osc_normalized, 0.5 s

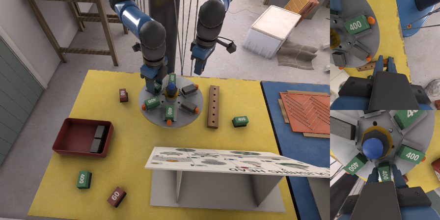R 400 -142 99, 0 -1 -100, 69 -72 0, 41. L 374 41 127, 0 0 -100, -70 72 0, 14. Base. Camera 866 -205 645, -54 12 -84, 20 98 1

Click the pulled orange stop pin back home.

[-0.046, -0.075, 0.217, 0.000, 0.000, 0.000, 0.12, -0.001, -0.012, 0.002, 0.000, 0.000, 0.000, 1.00, 0.000, 0.000, 0.000]
